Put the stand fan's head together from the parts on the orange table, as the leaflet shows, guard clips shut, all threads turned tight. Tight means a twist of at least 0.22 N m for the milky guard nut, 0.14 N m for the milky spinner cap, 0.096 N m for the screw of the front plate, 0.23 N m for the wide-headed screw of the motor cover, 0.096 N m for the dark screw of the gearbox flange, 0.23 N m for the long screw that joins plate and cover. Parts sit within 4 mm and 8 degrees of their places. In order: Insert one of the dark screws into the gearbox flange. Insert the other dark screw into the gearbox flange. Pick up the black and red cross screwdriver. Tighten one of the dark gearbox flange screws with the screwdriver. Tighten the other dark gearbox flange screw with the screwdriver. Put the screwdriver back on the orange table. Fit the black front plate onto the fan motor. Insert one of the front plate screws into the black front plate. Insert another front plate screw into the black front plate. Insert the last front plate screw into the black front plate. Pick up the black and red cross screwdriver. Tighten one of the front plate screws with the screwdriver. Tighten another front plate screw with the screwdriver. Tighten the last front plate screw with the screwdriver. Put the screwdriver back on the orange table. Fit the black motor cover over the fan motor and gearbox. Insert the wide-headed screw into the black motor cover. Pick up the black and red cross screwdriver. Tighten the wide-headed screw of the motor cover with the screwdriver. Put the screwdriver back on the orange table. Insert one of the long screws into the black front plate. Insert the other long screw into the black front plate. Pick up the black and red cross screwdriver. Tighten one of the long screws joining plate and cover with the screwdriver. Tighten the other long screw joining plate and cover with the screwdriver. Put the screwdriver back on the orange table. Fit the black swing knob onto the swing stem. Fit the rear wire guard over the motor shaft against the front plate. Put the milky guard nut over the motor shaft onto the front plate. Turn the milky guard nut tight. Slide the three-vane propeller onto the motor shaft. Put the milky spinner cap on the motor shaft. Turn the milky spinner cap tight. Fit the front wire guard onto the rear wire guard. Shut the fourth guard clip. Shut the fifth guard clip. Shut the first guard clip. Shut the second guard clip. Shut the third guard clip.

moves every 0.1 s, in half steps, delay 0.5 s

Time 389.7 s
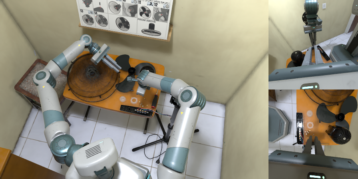C564 R501868421501599510544491589012e550757360 L465831443574546450444500417012e366795407

R516562505
R509534501
hold
hold
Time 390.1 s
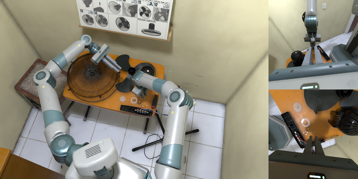C564 R505887422513599501569490571012e544776364 L465831443573546450444500417012e366796407

hold
R501498498
hold
hold
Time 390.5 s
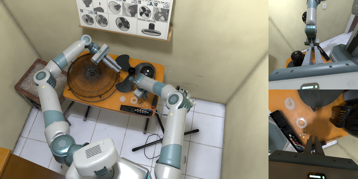C564 R507893423514599501570490571012e544783364 L465831443574546450444500417012e366796407

L503498495
R500498500
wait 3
L500498496
Re482492506
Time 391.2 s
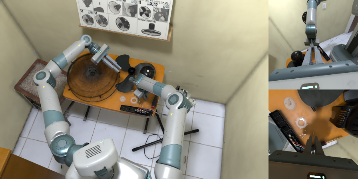C564 R507893423514599501570489571012e544783364 L465831443574546450444500417012e366796407

Re472478506 Le506498501
Re461466509 Le508500503
Re457464509
Re461470506 Le508502503
hold
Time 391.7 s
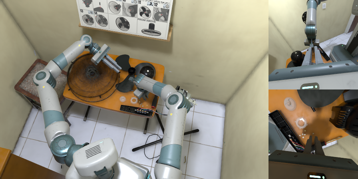C564 R507894423514599501570490571012e543783365 L466831443573546450444500417012e365796407

hold
hold
hold
R502512497e504526500
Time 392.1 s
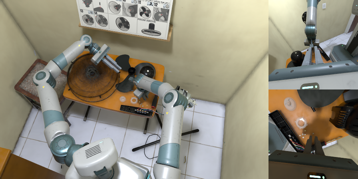C564 R506894423514599501570489571012e538777366 L465831442574546450444500417012e365796407

R503526495e509544501
R504536493e513556499
R504538493e510558499
R503530495e508548498
R501524498e507544497
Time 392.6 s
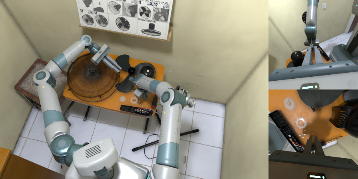C564 R507893423514599501570489571012e536775366 L466831443574546450444500417012e366795407

hold
R501506498
hold
hold
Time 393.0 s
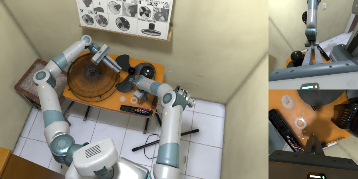C564 R507899423514599501570490571012e539782366 L466831443574546450444500417012e366795407

hold
hold
R502500497e503518499
hold
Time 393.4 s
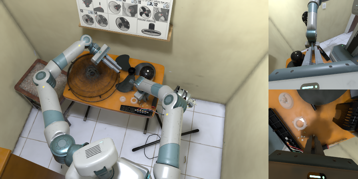C564 R507901423514599501570490571012e539785365 L465831442574546450444500417012e365796407

hold
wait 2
R502500497498500499497
hold
R502500497500500500497
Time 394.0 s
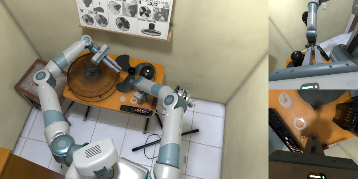C564 R507901423513599501570490571012e540786365 L465831443574546450444500417012e366796407

hold
R499498497501500498497
hold
hold
